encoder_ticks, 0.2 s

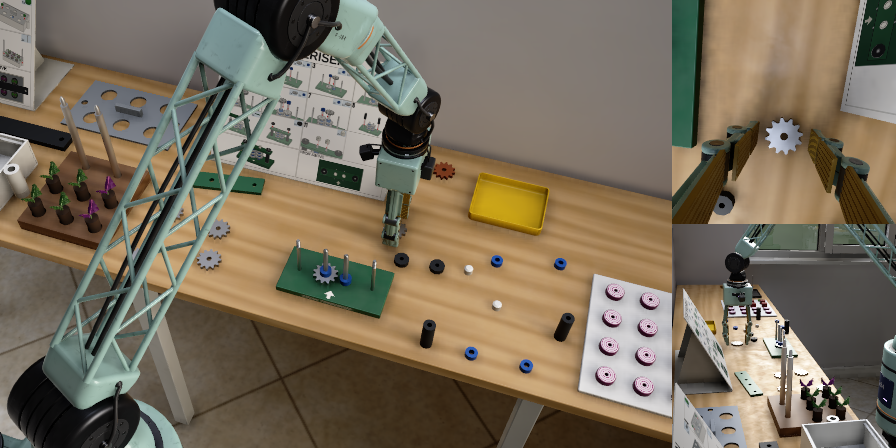R joints 25 39 107 0 34 65, 705 -317 26, 0 0 -100, 100 0 0, 71. Torso joints 19. Base. Camera -312 -502 1265, 61 19 -77, 31 -95 1
2334,2487,3263,2048,2440,2787,71,19,0,0,2048

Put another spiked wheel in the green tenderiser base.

2334,2487,3263,2047,2440,2787,38,19,0,0,2048
